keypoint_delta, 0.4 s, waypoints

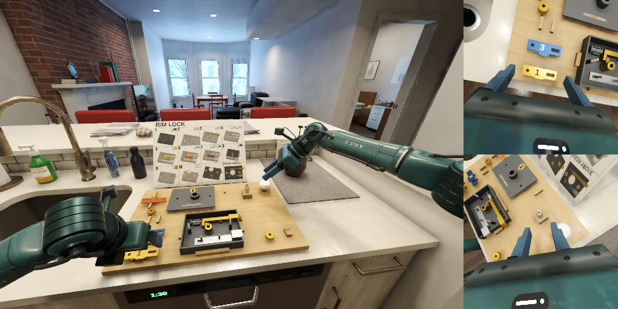R 127 310 519, -63 76 17, 27 1 96, 39. L -233 367 276, -7 86 50, 99 1 13, 98. Base. Camera 1357, 0 41 91, 100 0 0

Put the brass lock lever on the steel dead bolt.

R500500500500500500500500500 L498532512502500500502502500
